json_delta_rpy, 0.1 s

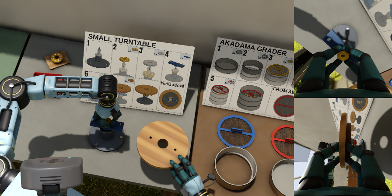R 482 -186 125, 43 90 11, 4 10 -99, 5, tips 19 -11 131, 19 10 130, -19 10 130, -19 -11 131. L 496 115 123, 0 0 -100, 93 -36 0, 0, tips 20 6 131, 19 -9 131, -19 -9 131, -19 10 131. Base. Camera -275 -353 1717, 50 21 -84, 49 -87 8

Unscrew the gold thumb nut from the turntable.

{"right": {"grip": 0.00}, "left": {"rotation": {"roll": 0.0, "pitch": 0.0, "yaw": 11.9}}}
